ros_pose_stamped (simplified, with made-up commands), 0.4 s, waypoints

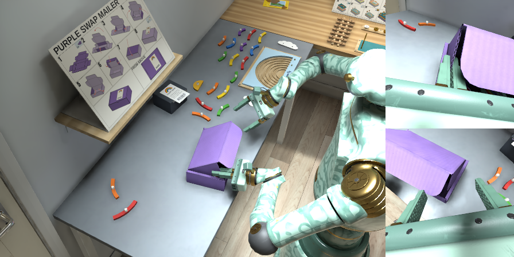R 462 -149 169, 66 30 -69, 60 -76 25, 89. L 502 72 92, 98 4 -19, 4 -100 3, 2. Base. Camera 307 901 1272, 22 -63 -74, -95 -31 -1
right_pose: {position: {x: 0.4623, y: -0.1492, z: 0.1689}, orientation: {x: -0.851, y: -0.346, z: -0.395, w: 0.017}}
right_gripper: {position: 0.0888}
left_pose: {position: {x: 0.5020, y: 0.0723, z: 0.0922}, orientation: {x: -0.771, y: -0.028, z: -0.636, w: 0.001}}
left_gripper: {position: 0.0020}
base: {forward: 0.0000, left: 0.0000, turn_left: 0.000}

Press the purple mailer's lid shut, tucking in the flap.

right_pose: {position: {x: 0.4713, y: -0.1330, z: 0.1806}, orientation: {x: -0.839, y: -0.458, z: -0.292, w: 0.024}}
left_pose: {position: {x: 0.5024, y: 0.0724, z: 0.0918}, orientation: {x: -0.772, y: -0.029, z: -0.636, w: 0.000}}
left_gripper: {position: 0.0000}
base: {forward: 0.0001, left: 0.0001, turn_left: 0.000}
